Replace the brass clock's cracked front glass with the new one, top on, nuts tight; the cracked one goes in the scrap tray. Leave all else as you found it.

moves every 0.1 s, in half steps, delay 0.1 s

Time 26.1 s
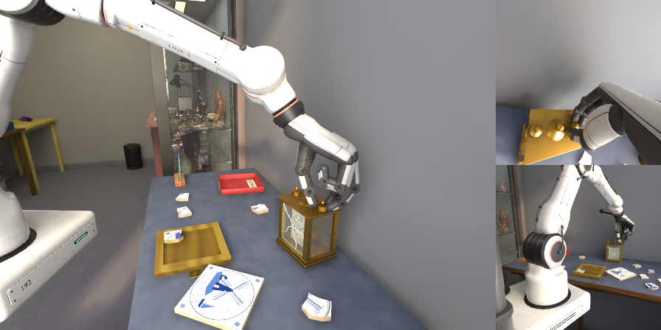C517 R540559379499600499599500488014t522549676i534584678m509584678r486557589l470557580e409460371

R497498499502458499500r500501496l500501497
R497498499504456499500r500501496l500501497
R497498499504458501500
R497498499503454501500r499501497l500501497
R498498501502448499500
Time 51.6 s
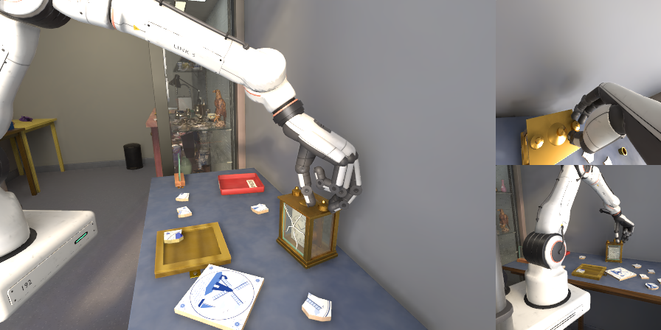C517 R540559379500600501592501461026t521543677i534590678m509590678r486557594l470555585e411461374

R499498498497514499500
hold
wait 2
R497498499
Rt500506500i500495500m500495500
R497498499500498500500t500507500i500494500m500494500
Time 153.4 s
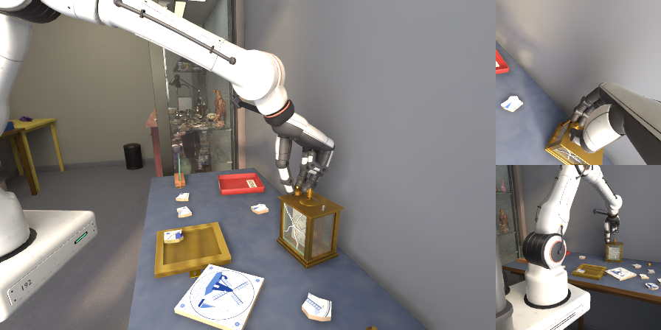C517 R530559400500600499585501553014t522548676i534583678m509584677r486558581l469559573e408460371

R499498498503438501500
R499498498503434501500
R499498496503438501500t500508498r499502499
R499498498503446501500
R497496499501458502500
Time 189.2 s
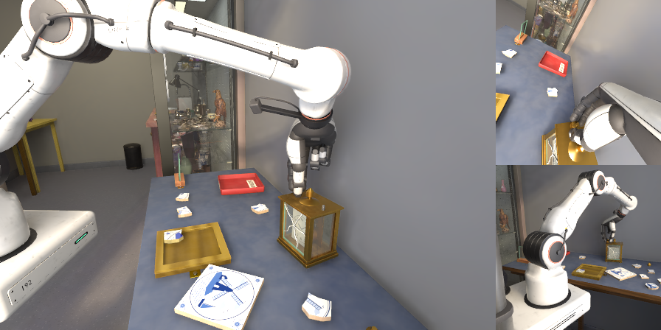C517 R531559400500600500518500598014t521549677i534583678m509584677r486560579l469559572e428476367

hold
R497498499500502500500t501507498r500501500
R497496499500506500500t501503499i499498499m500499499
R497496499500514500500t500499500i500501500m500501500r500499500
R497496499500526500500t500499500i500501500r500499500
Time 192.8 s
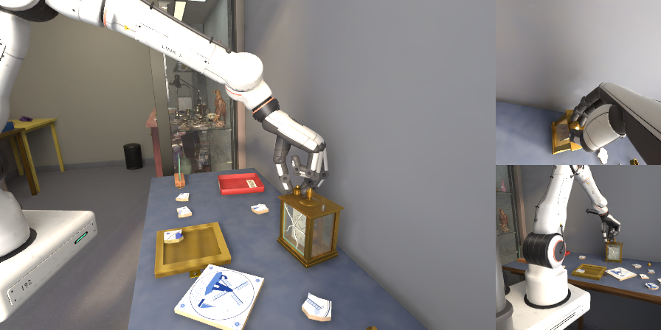C517 R531559400499600500599501488015t521548677i534584678m509584678r486557593l470556584e403458378

R497498499502460499500t500510497i499494498m500495498r500500496l501501496
R499498498502458499500t500509498r500500496l501501496
R499498498502460499500r500500496
R497496499502462499500r500501496l500501497
R497496497503458501500m500497499r500501496l500501497
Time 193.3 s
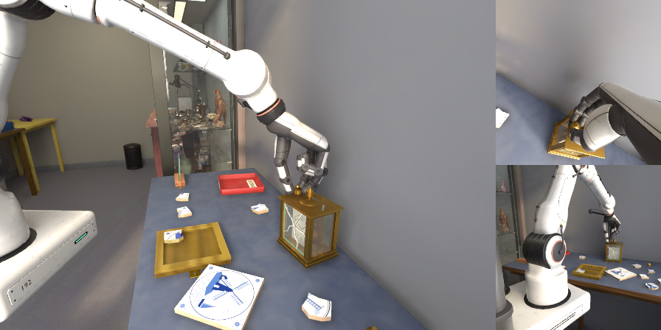C517 R531559400500600499596500529014t521548677i534583678m509584677r486557586l470557577e405458374

R497498497503456501500
R499498498503454501500m500496498r499501496l500501497
R499496498504450499500
R497496499504444499500
R497498499503438501500t501510497r500502498l500501499
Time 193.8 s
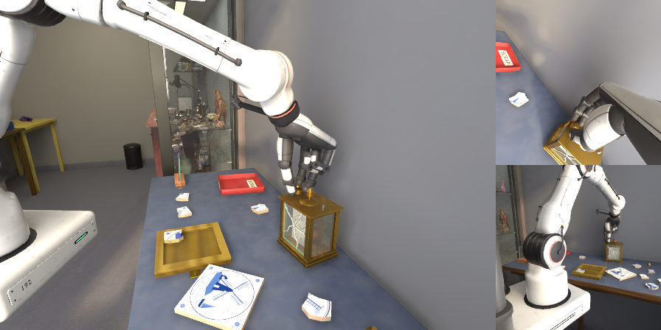C517 R531559400500600499576500565014t521548677i534583678m509584677r486558581l469559573e410461371

R499498498501436502500
R499496496503440501500
R497496497503444501500r499502499
R497496499501456502500
R497496499501466504500
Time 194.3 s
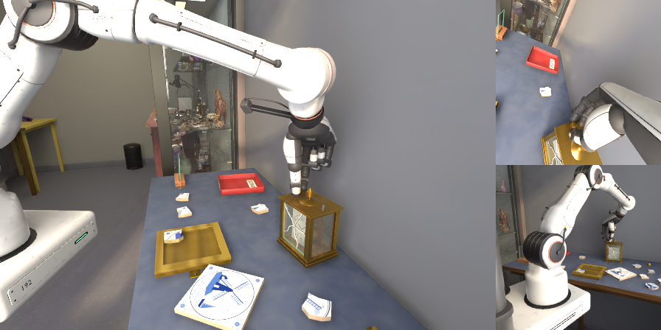C517 R531559400501600500530500595014t522549676i534583678m509584677r486560579l469560572e423471368

R497496497501480504500
hold
hold
Rt500508498m500497499
R497496499500504500500t500504499i499498499m500498499
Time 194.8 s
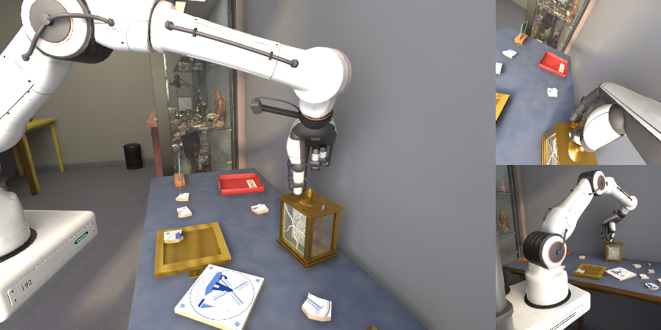C517 R531559399500600500519500598014t521549676i534583678m509584677r485561579l469560572e428477367

R497496499500514500500t500499500i500501500m500500499
R496496499500526500500i500501500m500501500
R496496499499540498500t500498500i500502500m500502500
R497496499499552498500t501498500i500502500m500502500
R497496499499560498500t501496500i500504500m500504500
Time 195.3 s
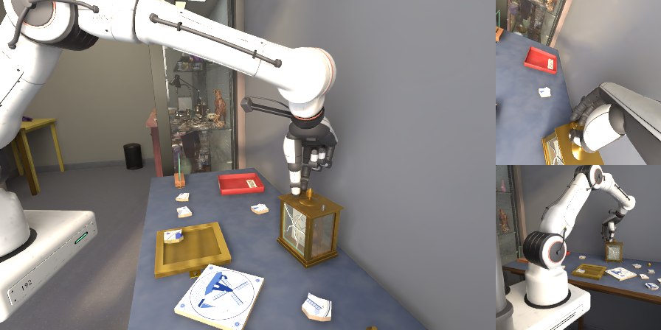C517 R531559400499600500546500589019t521546677i534586678m509586677r485561579l469560572e421469368

R496498501499566498500t501497500m500503500
R496498501499564498500t500498500i500503500r500499502l500499502
R496498499497558499500r500497509l501497507
R497498499497552499500r500499507l501498505
R498498501497546499500r500499504l501498507
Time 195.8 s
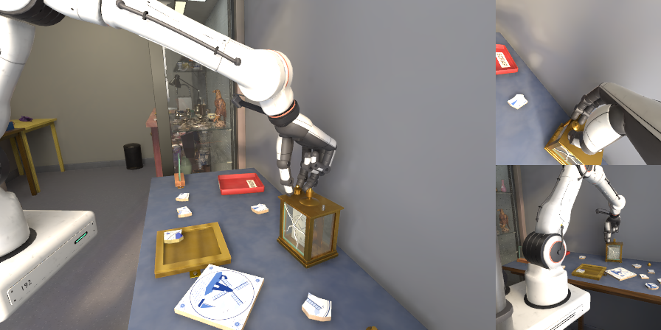C517 R531559400499600501587501549025t522543677i534590678m509589677r485558586l469557578e408460371

R496498501497542499500r501498505l500500504
R496498501497542499500r500498507l500500502
R498498501497540499500r500499506l501500502
R500498500497540499500l501500502
R498500501497540499500
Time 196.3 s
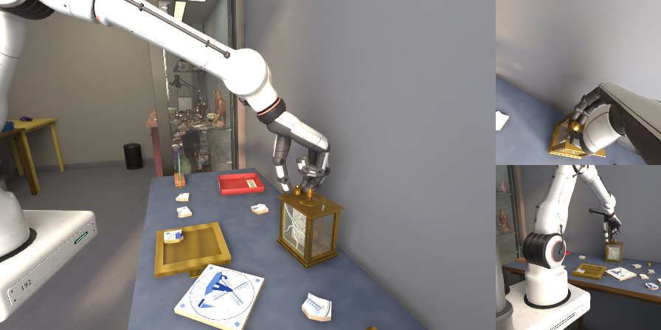C517 R531559400499600501599501516025t522543677i534590678m509589677r486557593l469557582e404457374

R497498499497542499500l500499502
R497498499497542499500
R498498501496538499500l501499501
R500498500496530499500
R499498498497518499500
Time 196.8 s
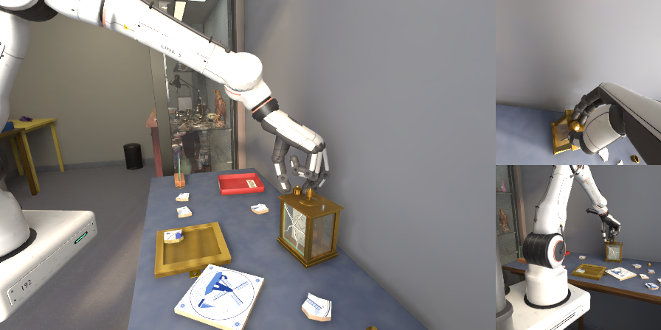C517 R531559400500600501598500479025t522543677i534590678m509589677r486557594l470556584e403457378

hold
hold
hold
Rt500504500i500495500m500496500
Rt500505500
R497498499500498500500i499495500m500496500
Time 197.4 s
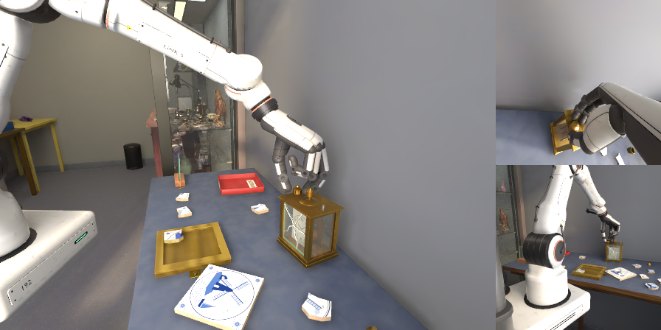C517 R531559400500600500596500474024t522544677i534589678m509589677r486557594l470556584e404458379

Rt500501500i499494500m500496500
R497498499500498500500t500499500m500496500
R497498499500496500500t500501499i500499499m499500500
R497498499500488500500t500506498i500498498m500500499r500500499l500500499
R496500499500478500500t501510497i499497498m500498498r500500496l500500496
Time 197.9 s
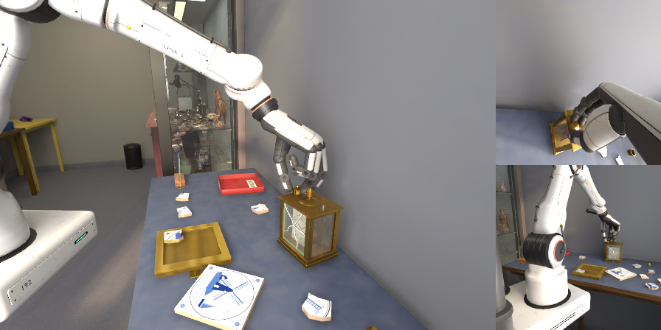C517 R531559400500600500597500476017t522546677i534583679m509584678r486557594l470556584e404458379

R497498497502468499500t501511498i499495499m500496499l501500496
R497498497503460501500t500509498m500496499r500500496l501501496
R499498498503458501500r500500496l501501496
R499498498502460499500i499494498m500496498r500500496
R499498496502460499500r500501496l501501497
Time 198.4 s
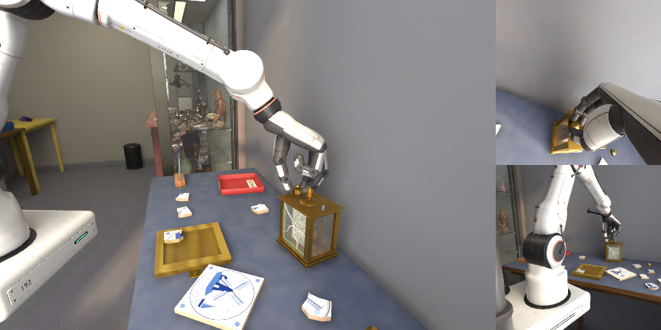C517 R530559400499600500600501506014t522549676i534584678m509584678r486557588l470556579e403457376

R497498497502460499500r500501496l500501497
R497498499503460501500
R497498499503458501500r500501496l500501497
R499498498504454501500
R499498498504448499500
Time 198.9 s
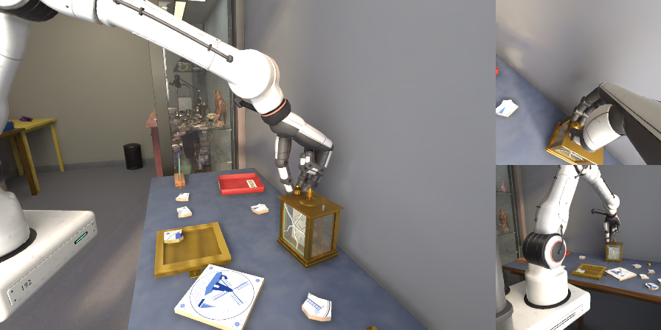C517 R531559400500600499588501548014t522549676i534583678m509584677r486558582l469558574e408460371

R499498498502446499500r499502498l500501499
R499498498503444501500
R499498496503446501500
R499498496503452501500r500502499
R497498499501462502500
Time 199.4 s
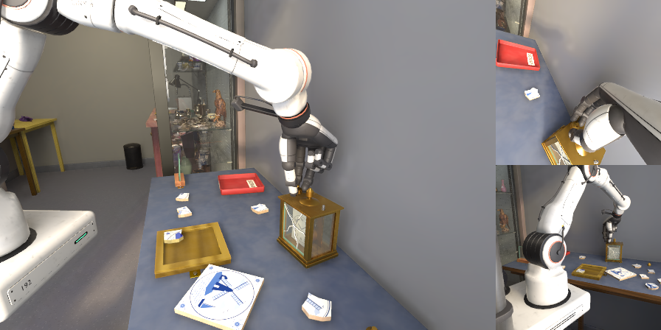C517 R531559400501600499557500582014t522548676i534583678m509584677r486559580l469559573e417466369

R497498499501470502500
R497496499501482502500
R497494497
R497492497t500508498i499496499
R497492499t500505498i499497499m500498499
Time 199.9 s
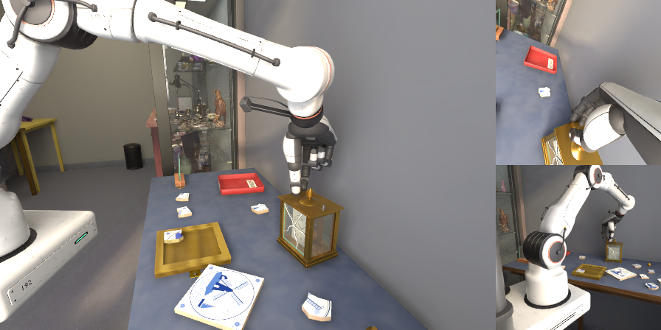C517 R531558400500600500537500593014t521548676i534583678m509584677r486561579l469559573e423471368

R497492499
Rt500506499
Rr499500500
hold
hold
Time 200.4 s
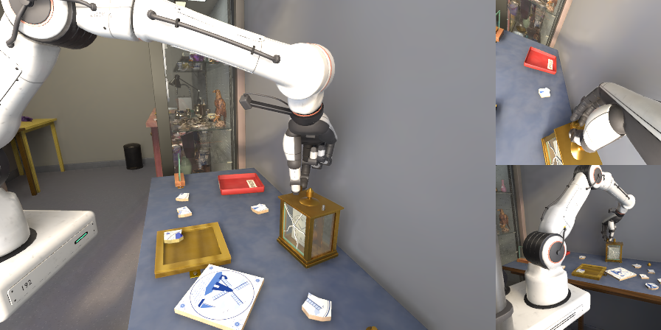C517 R531557399500600500537500593015t521548677i533583678m509584677r486561579l469559573e423471368

R499496498
R500492500
R498486501
R494480502500504500500
R489474506500512500500
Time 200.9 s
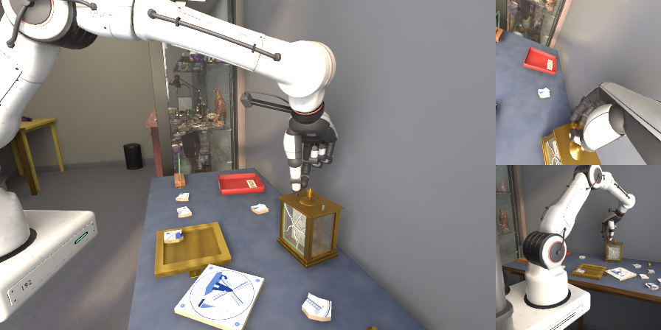C517 R531556400500600500537500593015t521548677i534583678m509584677r485561580l469559573e422470368

R484472510500518500500
R475474519500524500500
R467480528500530500500t501508498i499496499m500497499
R459488535499534498500m500496499
R456494538499536498500t502509497i499495498
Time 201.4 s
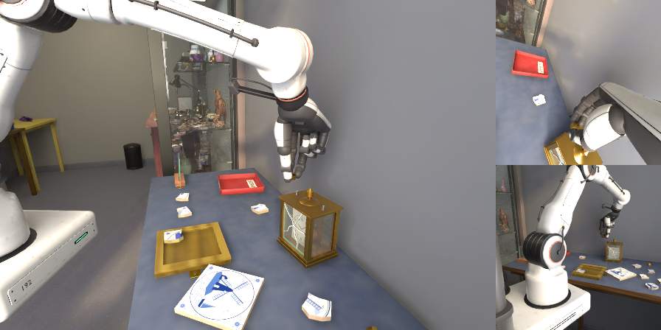C517 R526550404499600500554500584015t521548677i533583678m509584677r485561580l469559573e413462370

R452496539500534500500
R454498539500534500500t501509497
R457504536497534499500i499495499
R461510534497536499500
R469518525500534500500
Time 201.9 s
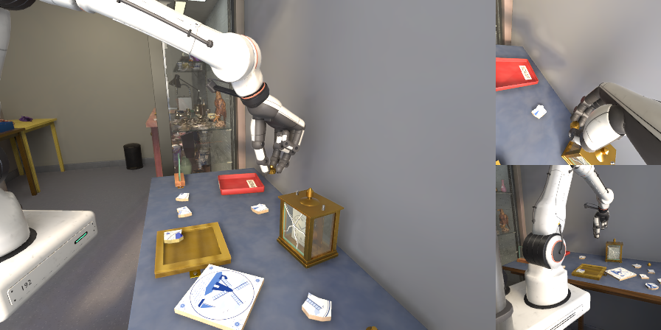C517 R514551415500600500579500561014t522549676i534584678m509584678r485561580l469559573e395453374

R475530519500534500500
R481540513500534500500
R486548509500532500500
R491548505500530500500
R493546504500530500500
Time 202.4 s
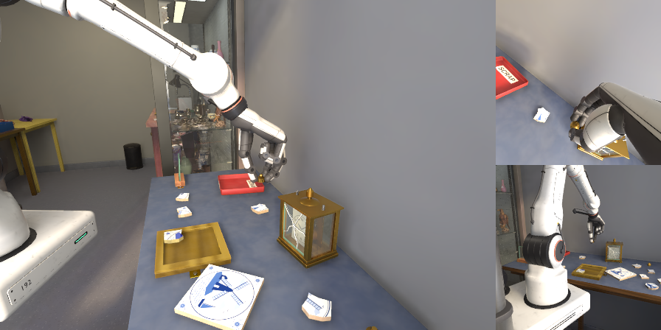C517 R509560420500600500594500533014t522549676i534584678m509584678r485561580l469559573e390452377

R492546503497530499500
R492546503497528499500
R494546502499528498500
R494550502500532500500
R493552504500534500500
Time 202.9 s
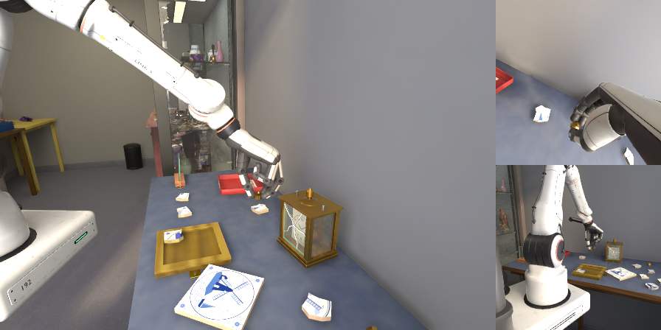C517 R507573421500600500600500506014t522549676i534584678m509584678r485561580l469559573e394454381

R492552503497532499500
R492550503497528499500
R494546502499522498500
R498536501499516498500
R497528499500510500500t500506498
